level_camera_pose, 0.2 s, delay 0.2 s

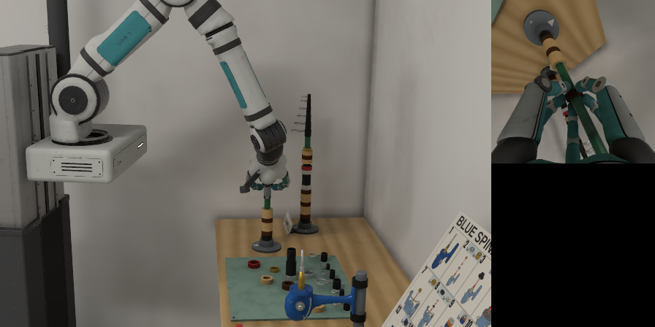R 65 497 1726, 3 69 72, 3 -72 69, 27, tips 0 -21 145, 19 -7 146, 13 18 146, -13 18 146, -19 -6 146. Camera 681, 0 25 97, 100 -1 0
R516624681503569572503428569027t500500500i500500500m500500500r500500500l500500500

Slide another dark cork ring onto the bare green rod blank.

R516638681503577564504436576027t500498501i502500500m500501500r500501500l498500500
